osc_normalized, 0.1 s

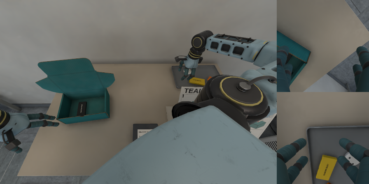R 279 -555 97, 1 1 -100, 78 -63 0, 56, tips 19 -36 131, 19 36 131, -19 36 131, -19 -36 131. L 426 193 170, 0 0 -100, -8 100 0, 112, tips 19 66 131, 19 -66 131, -19 -66 131, -19 66 131. Base. Head -40 57. Camera 106 -46 606, 41 -34 -84, -64 -77 0

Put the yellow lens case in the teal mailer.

[-0.062, -0.117, -0.032, -0.002, 0.001, -0.096, 0.02, 0.000, 0.000, 0.000, 0.000, 0.000, 0.000, 0.000, 0.000, 0.000, 0.000, 0.000, 0.000, 0.000, 0.000, 0.000, 0.000, 0.000, 0.000, -1.00, 0.000, 0.000, 0.000, 0.000, 0.000, 0.000, 0.000, 0.000, 0.000, 0.000, 0.000, 0.000, 0.000, 0.000, 0.000, 0.000, 0.000]
